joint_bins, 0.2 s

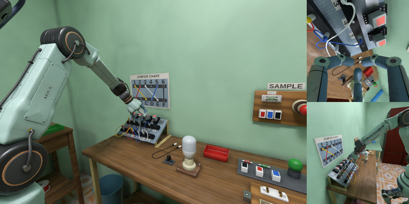R joints -13 15 101 -49 40 105, 558 14 154, 45 -36 -82, 40 -73 55, 18, tips 0 -17 133, 15 9 133, -15 8 132. Torso joints 172. Base. Camera -100 -491 418, 82 55 -19, 55 -84 -5

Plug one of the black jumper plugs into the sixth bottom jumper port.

152 133 118 180 123 107 33 128 128 128 128 128 128 128 128 128 128 128 128 128
